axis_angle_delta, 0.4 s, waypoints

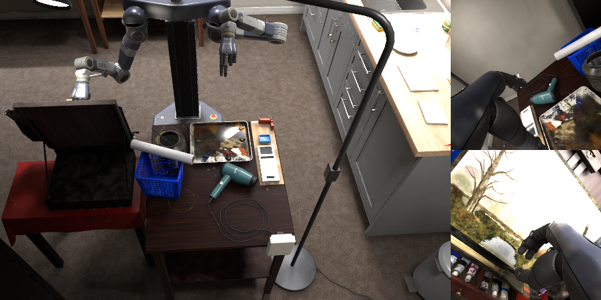R 470 -447 139, 45 -8 -89, 89 7 44, 20, tips 15 29 125, 24 64 125, 6 64 125, -10 40 66, -22 39 59. L 420 220 358, 34 -2 -94, -94 6 -34, 96, tips 15 12 123, 24 -105 124, 6 -106 125, -10 -40 66, -21 -39 59. Base. Camera 1756 149 1505, -61 4 -79, 4 100 2

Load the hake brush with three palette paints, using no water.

right position: -1.6 0.6 -1.5; rotation: 0.77 0.63 0.03 7.1; gripper: 2.0; thumb: 0.0 0.0 0.0; index: 0.0 0.0 0.0; middle: 0.0 0.0 0.0; ring: 0.0 0.0 0.0; little: 0.1 0.0 -0.1
left position: 0.0 0.0 0.0; rotation: -0.96 0.27 0.07 0.1; thumb: 0.0 0.0 0.0; index: 0.0 0.0 0.0; middle: 0.0 0.0 0.0; ring: 0.0 0.0 0.0; little: 0.0 0.0 0.0
base: 0.0 0.0 0.0
